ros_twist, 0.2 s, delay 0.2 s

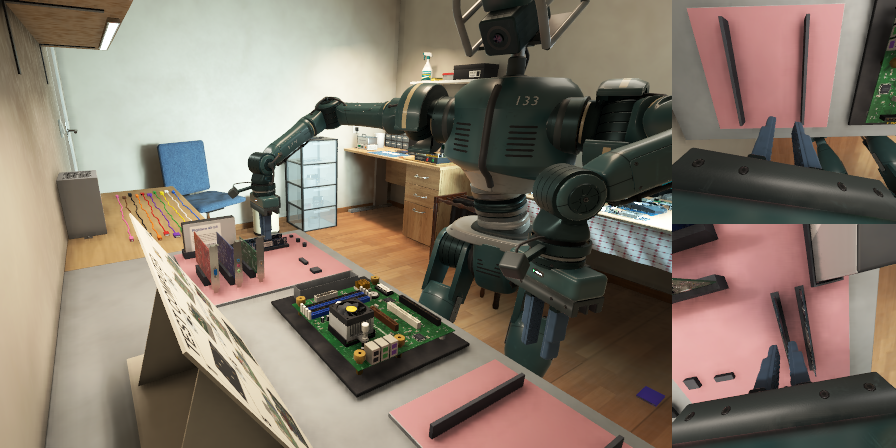R 325 -549 61, 0 1 -100, -29 -96 -1, 14. L 476 229 131, -1 1 -100, -52 -85 0, 24. Base. Camera 1000 319 443, -71 -63 -31, -66 75 1

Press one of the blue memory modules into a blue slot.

right_twist: {linear: {x: 0.001, y: 0.000, z: -0.025}, angular: {x: 0.00, y: 0.00, z: 0.00}}
right_gripper: {position: 0.014}
left_twist: {linear: {x: 0.000, y: 0.000, z: 0.000}, angular: {x: 0.00, y: 0.00, z: 0.00}}
left_gripper: {position: 0.024}
cmd_vel: {linear: {x: 0.000, y: 0.000}, angular: {z: 0.00}}
